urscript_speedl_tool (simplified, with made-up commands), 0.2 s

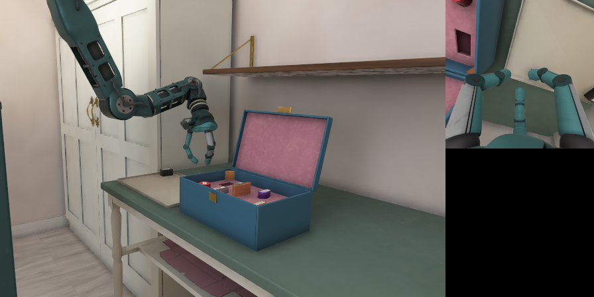R -58 225 1107, 6 100 -3, -48 6 88, 36, tips 0 -27 152, 23 13 152, -23 13 153. Base. Camera 349, 0 17 99, 100 -2 0

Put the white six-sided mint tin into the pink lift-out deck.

speedl(in_tool([-0.013, 0.224, 0.049, 0.03, -0.01, -0.09]), a=5)
rq_move(193)
set_thumb([0.000, 0.000, 0.000])
set_index([0.000, 0.000, 0.000])
set_middle([0.000, 0.000, 0.000])
set_base([0.000, 0.000, 0.00])
